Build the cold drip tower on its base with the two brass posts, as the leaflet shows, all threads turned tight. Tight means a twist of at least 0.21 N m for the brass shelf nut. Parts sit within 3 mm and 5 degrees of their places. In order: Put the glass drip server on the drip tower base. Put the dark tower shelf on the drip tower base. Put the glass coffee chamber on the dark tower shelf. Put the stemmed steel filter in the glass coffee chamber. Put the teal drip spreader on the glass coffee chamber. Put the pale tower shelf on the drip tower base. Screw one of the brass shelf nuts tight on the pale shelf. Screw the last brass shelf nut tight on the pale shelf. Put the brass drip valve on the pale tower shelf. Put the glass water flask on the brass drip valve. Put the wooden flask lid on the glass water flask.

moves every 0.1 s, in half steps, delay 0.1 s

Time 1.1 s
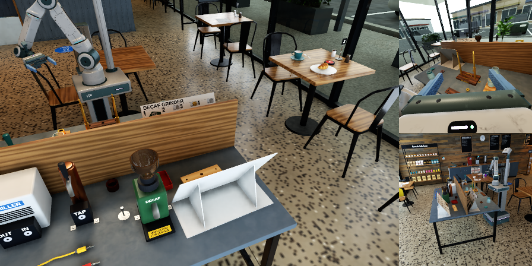C536 R276643613582519446444504417110e277563670

hold
R500494500
R500480500e502482500
R500464500e500464500
R500452500e500452500
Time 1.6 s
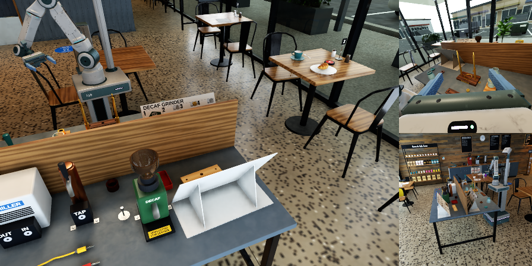C536 R276640613582519446444504417110e278562670

R500452500e502452500
R500458500e498456500
R500472500e492466500
hold
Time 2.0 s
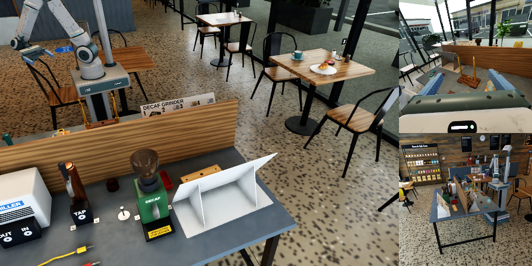C536 R276631613582519446444504417110e278553670

hold
hold
hold
hold
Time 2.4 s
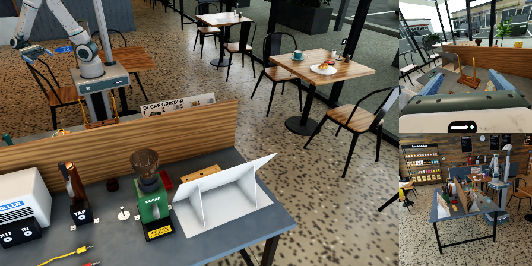C536 R276630613582519446444504417110e277551670

R528506492502490502500
R560516484504480506500
R590524476504476510500
R600528472504476512500
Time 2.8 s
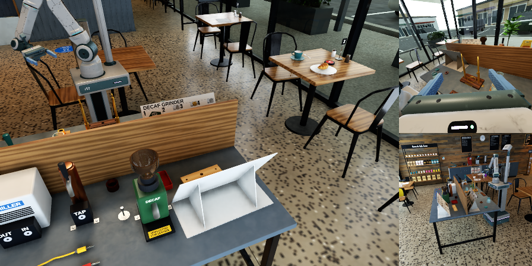C536 R284632611586522453451504413110e278550668

R606528472506476512500
R606528470506478512500
R604528470504480512500
R604530470504480512477
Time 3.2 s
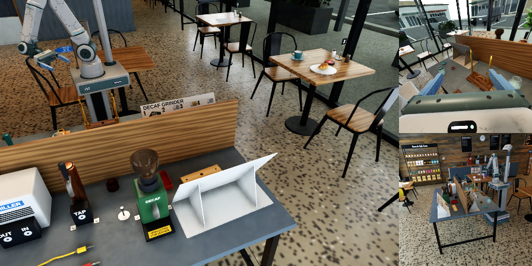C536 R305638606590531469466503406110e285548662

R604530470504480512500
R604528470502482514500e516500476
R604528474502482514500
R604530478502482516500
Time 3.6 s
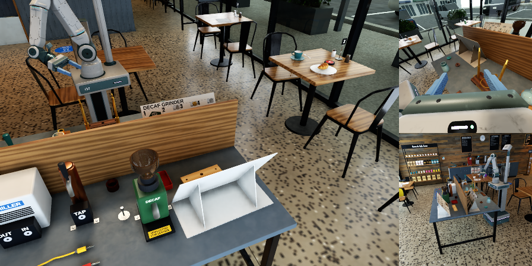C536 R327644600590539482480503402087e289548657

R606532480502484518500
R606534484502484520500
R606534490502486522500
R606534492502486524500
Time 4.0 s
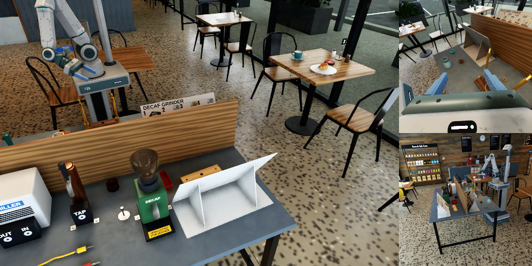C536 R348651597586551494492503400087e293548650

R606536500500488526500
R604536508500488528500
R600538516500490532500e540504474
R598538524498492536500e548502476
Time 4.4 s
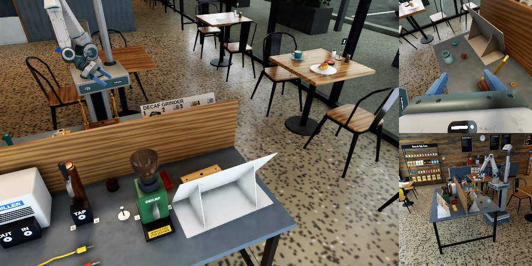C536 R369659598575566502501502400087e299549643

R596540532498496536500e562500480
R592538538498498536500e572502480
R580538538500504530500
R568532532498508522500
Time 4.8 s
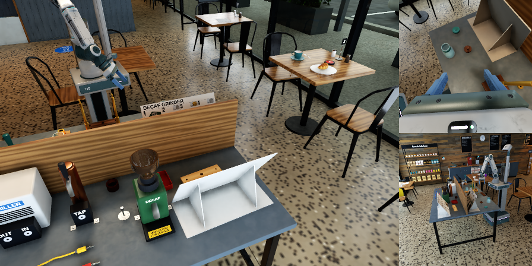C536 R388667604555583503504501400087e311550638

R562532532500510518500
R564534534500512514500
R564538538500516512500
R564540540500520510500
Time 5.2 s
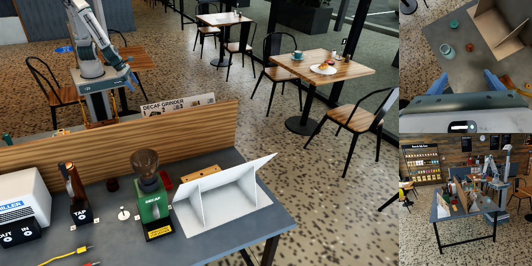C536 R401674611545589499496501400087e327551637

R568542542500526508500
R570546544500530504500
R570548546500534500500
R564550546498538496500
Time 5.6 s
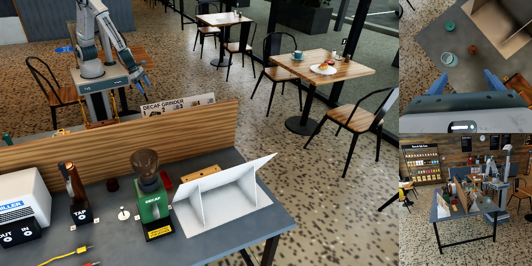C536 R415683619540591491477501403087e346555641

R562550544496538494500
R562550544496538494500e586538538
R562550544496538494500e588542548
R560550546496536494500e584546548
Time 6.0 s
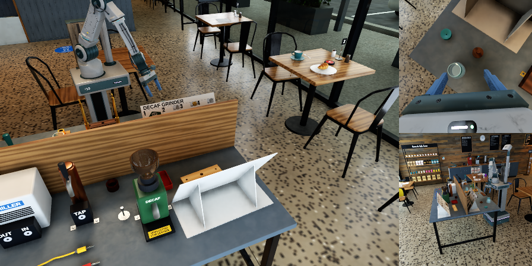C536 R428694628540589479452500412087e364562647

R552548540496530496500e572546536
R540540530496522496500e556540526
R522522516498512498500e530524512
Re510508504
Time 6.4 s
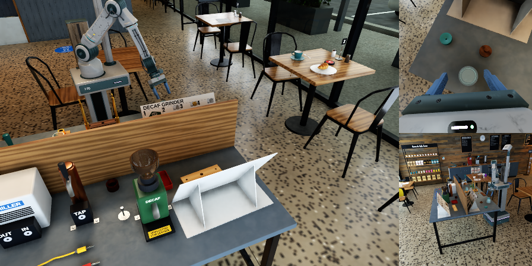C536 R438703636537587469436500423087e378571655

R500498500
hold
hold
hold
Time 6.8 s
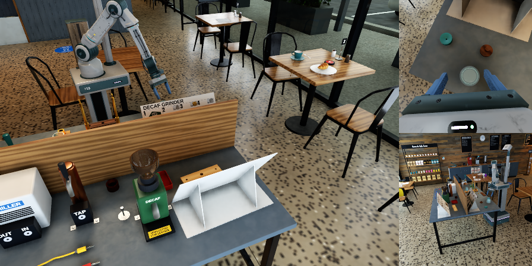C536 R438703636537587468435500424087e380572656

R494520492
R490540486
R490548486
R494542492
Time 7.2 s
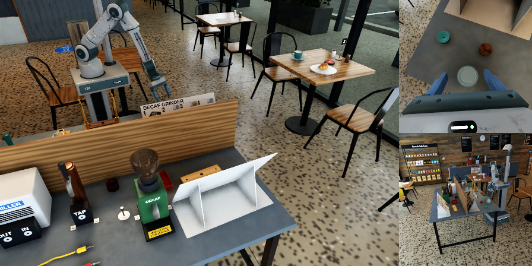C536 R437708634537587468435500424087e382575652

R496540500
R498538500
R500524500
hold
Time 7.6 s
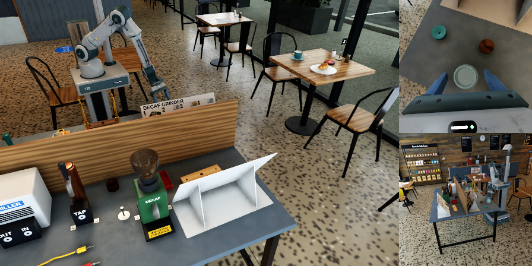C536 R437716634537587469435500424087e386581647

R498500500
R498500498500500500460
R500500498500500500460
R500500500500500500460
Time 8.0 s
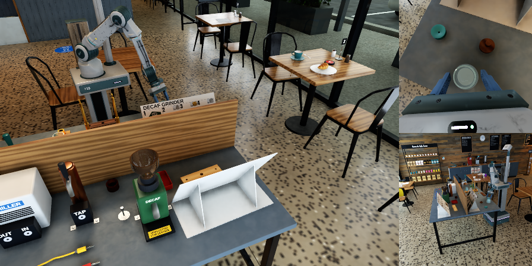C536 R436716634537587469435500424057e386582646

R500500500500500500490
R500500500500500500490
R500500500500500500490
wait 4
R494480492
R484462482
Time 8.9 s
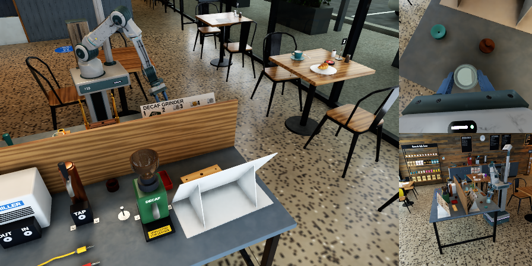C536 R436716634537587468435500424054e386582646

R466452456
R448454434
R436458418
R430464416
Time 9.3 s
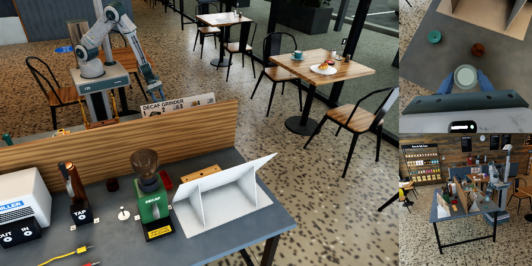C536 R430708626537587468435500424054e378575642

R426470418500502500500
R420474422e430474456
R414480428500504500500
R408486432500506500500
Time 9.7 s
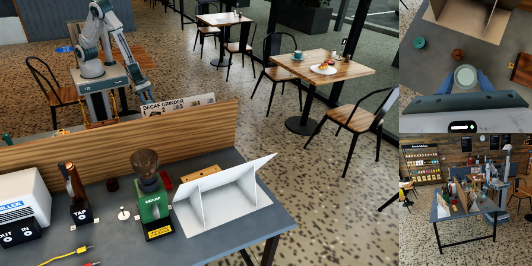C536 R415702609537588468435500424054e364568632

R404492436500508500500
R402494438500508500500e414494448
R400496442500508500500
R398498442498508500500
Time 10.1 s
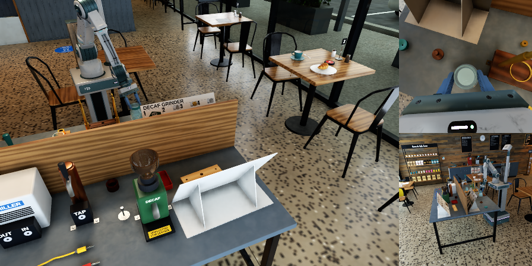C536 R396700596535588467431500427054e348566622

R400502442498510500500
R404504438500510500500
R408504432500512500500
R416506424500512500500
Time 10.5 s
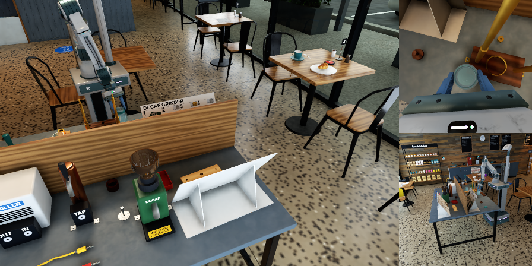C536 R376700584533587464427500432054e330566614

R434510412500514500500
R454514400500514500500
R474518406500512500500
R488520422500510500500
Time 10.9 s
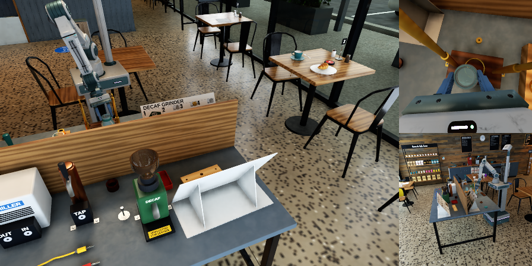C536 R363702566530587462421500439054e319569607

R496512456
R500504484
hold
hold
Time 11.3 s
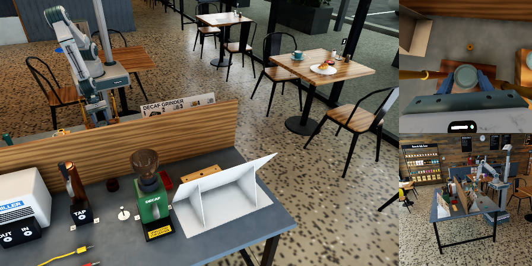C536 R361705555528588461418500443054e319574603

hold
R498502506
R496506512
R496512512
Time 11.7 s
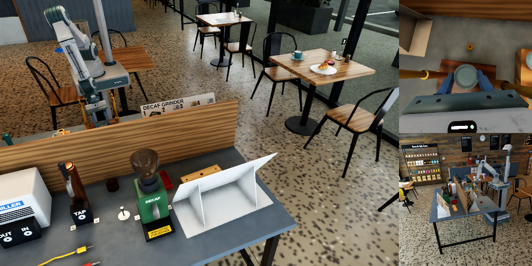C536 R361705555528587460418500443054e319574603

R500514506
R500516502
R500516500
R500512500
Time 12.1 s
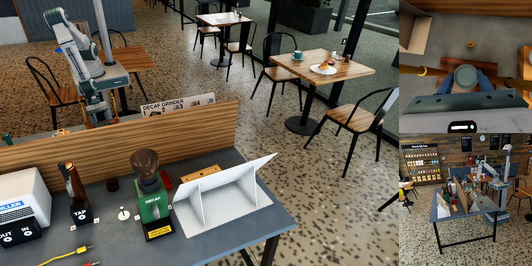C536 R361708557528587461418500443054e318576601

hold
R500500500
hold
R500498500500500502516
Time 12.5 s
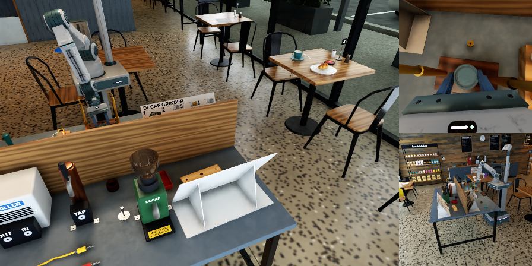C536 R361710557528587460418500443054e318577600

hold
R500500500
hold
hold
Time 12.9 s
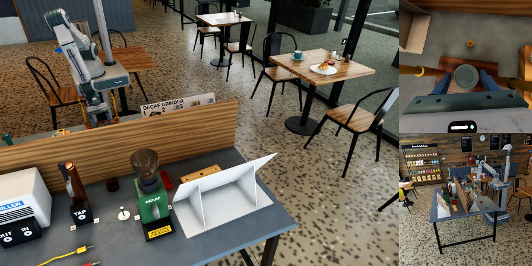C536 R361710557527588460418500443070e319577600

hold
R500472502
R498448506500498500500
R490442530504486504500
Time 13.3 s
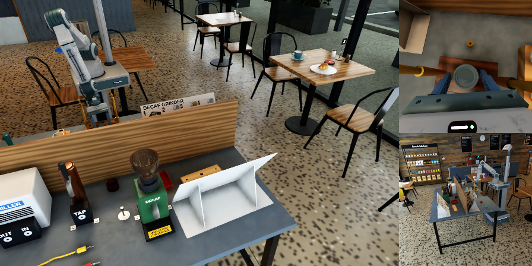C536 R361709557527588461418500443070e319576601

R482460560510472508500
R474480586516458514500
R468498602518448518500
R468518606516438520500
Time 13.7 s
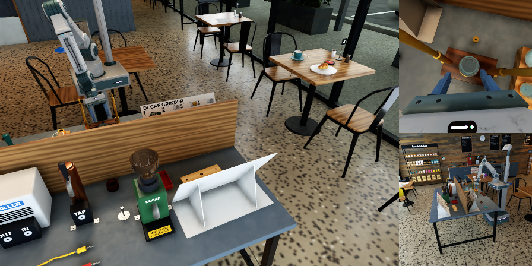C536 R357700567528591471429499429070e315566611

R468536602514428520518
R468556594508422516500
R470568586504418510500
R472570586502416502500
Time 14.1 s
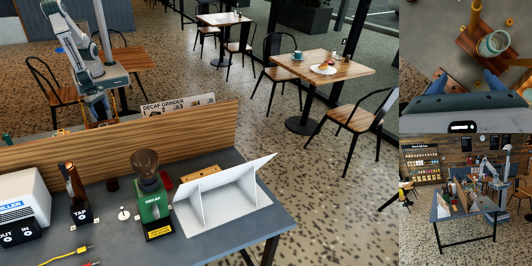C536 R350706588525597492471499404088e312567610

R474562586502418494500
R476554580502430490500
R480546566502444490500
R490530536502468494500
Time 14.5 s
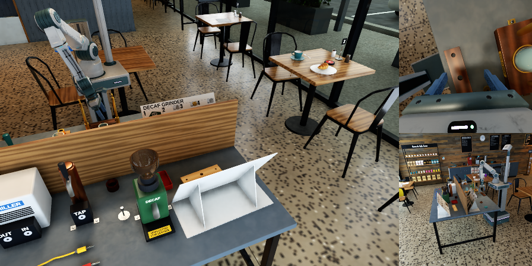C536 R345719605527596507527500404088e306578600

R496512514502488498500
hold
R500498500
hold
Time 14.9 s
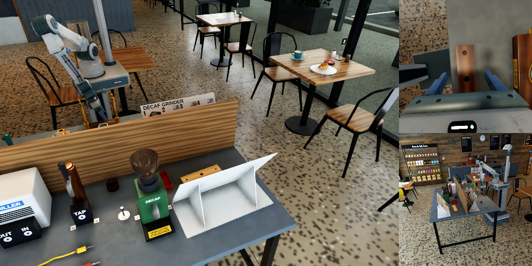C536 R343723610529595512541500409088e304582596

hold
hold
R504522500
R508542502
R508548502e540544468
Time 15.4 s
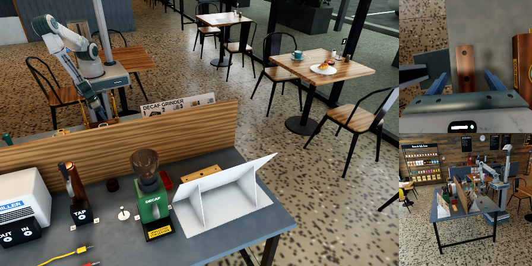C536 R344724610529595512541500409088e305584595

R504542500e536538474
R502538502e526536478
R500536500e518536480
R500524500e510522486
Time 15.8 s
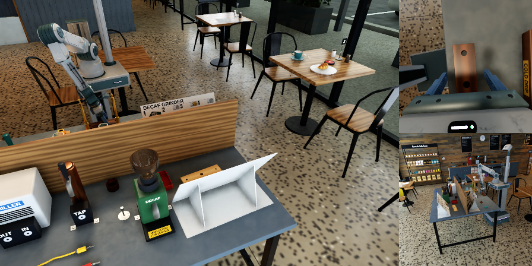C536 R345733610529595513541500409088e311592589

Re506508494
hold
R500498500498500500460
R500498500500500500460
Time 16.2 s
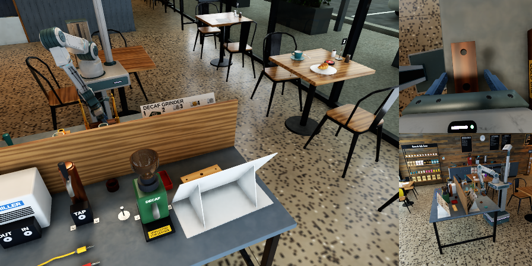C536 R345736610529595513540500409088e313595588

R500500500500500500460
R500500500500500500490
R500500500500500500490
R500500500500500500490
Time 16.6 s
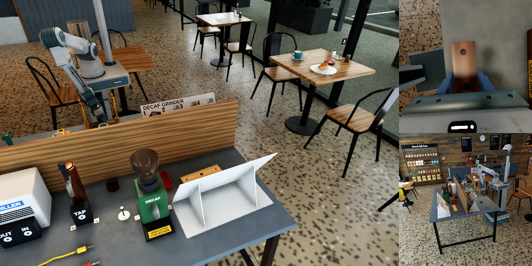C536 R345736610529595512540500409055e313595588

hold
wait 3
R500478500
R500454500
R502426498
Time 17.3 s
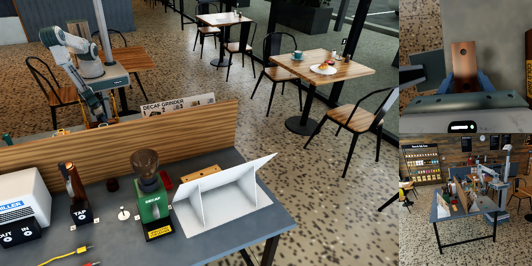C536 R345733610529595512540499409055e313594589

R504410496
R508398492
R514396490
R526400482
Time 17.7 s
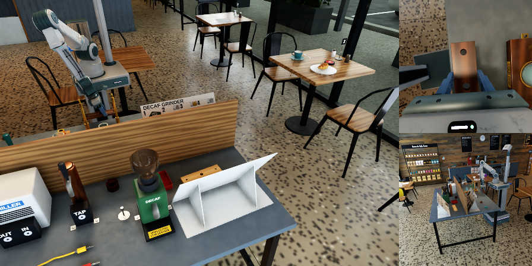C536 R346715609528595512540499409055e304577600

R538408470
R552422456
R560434446502502498500
R556434440
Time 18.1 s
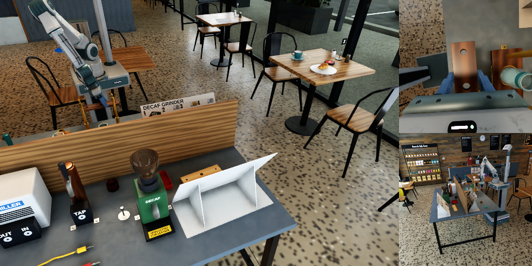C536 R354697603528595512540500409055e297566613

R542426438500502498500e488488520
R526416440e482484528
R514410444500502500500e484482532
R508406446500504500500e486480534
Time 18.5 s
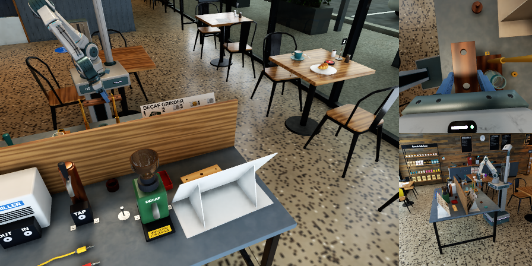C536 R362682590528595512539500408055e296563617

R502406450
R500408446500502498500
R502414440
R508432428
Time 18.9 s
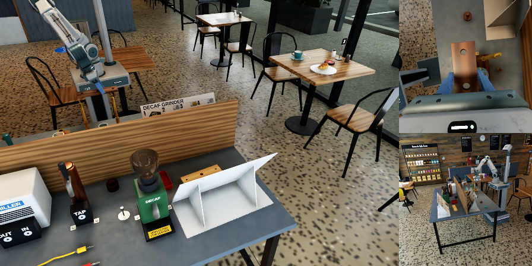C536 R362663579529595511537499407055e293559624

R514452420e506522462
R518486422500496500500e508536444
R518510434500494500500e510540440
R512516462e508528462
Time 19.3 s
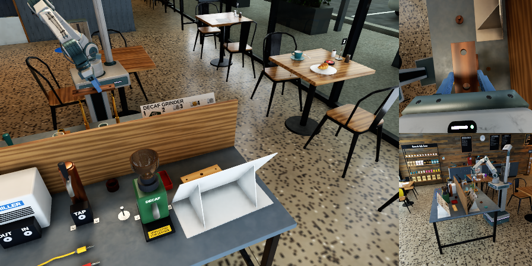C536 R365655564529595512539500408055e295563618

R504508486498498500500e504510486
hold
R500498502
hold
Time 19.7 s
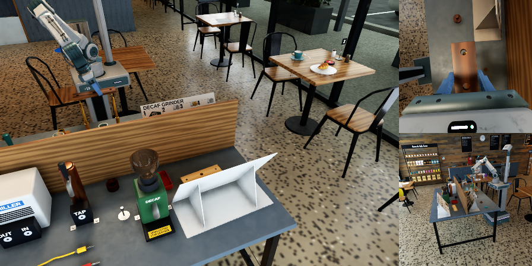C536 R367657560529595512540499408055e296566613

hold
hold
R500510500
R498520500500502502500
R498526500
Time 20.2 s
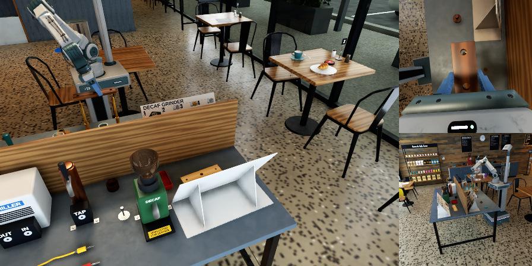C536 R367658560528595512540499408055e296566613

R498524500
R500522498
R500522500
R502516498
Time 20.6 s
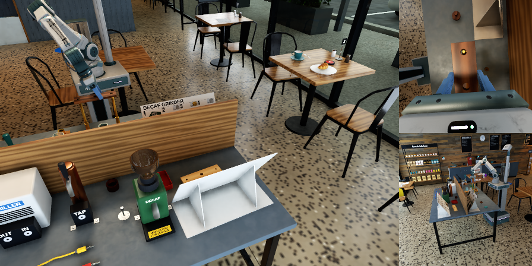C536 R366663560528595512539500408055e296568611

R502510498
R502504500
R500502504
R498502504
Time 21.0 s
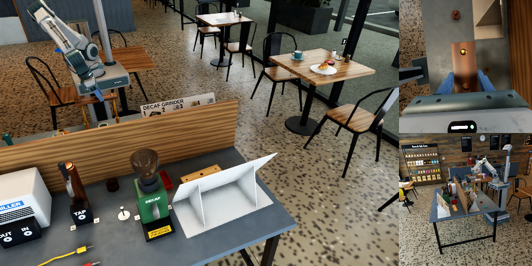C536 R367665560528595512539500408055e297569610

R496502502
R496502500
R496502496
R500502496
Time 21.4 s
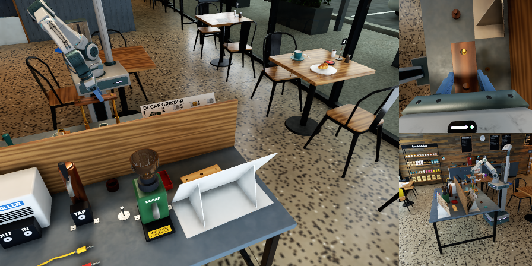C536 R366666561528595511539500408055e296569610

R502502496
R504502500
R502506502e494506496
R500512502
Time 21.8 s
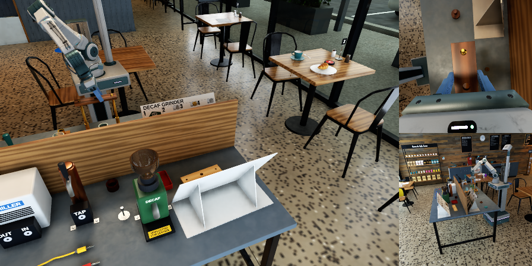C536 R366666560528595511539500408055e297569610

R500520502
R500522502502500500500
hold
hold
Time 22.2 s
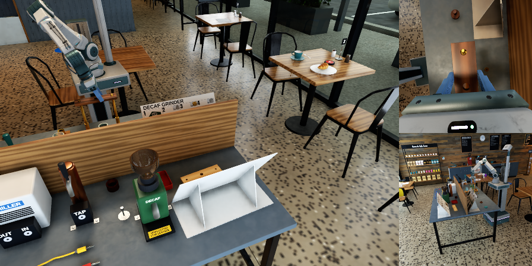C536 R367666560528595511539499408055e296570609

R500508502
R502498502
R502496504
hold
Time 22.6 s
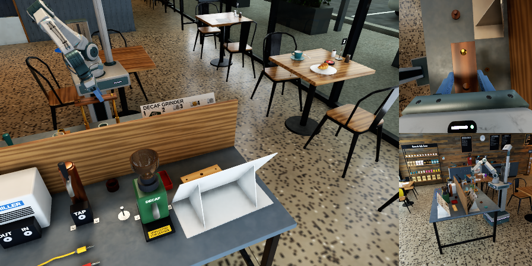C536 R367665560528595512539500408055e296570610

R500500502
R500504498
R500508498
R500510500
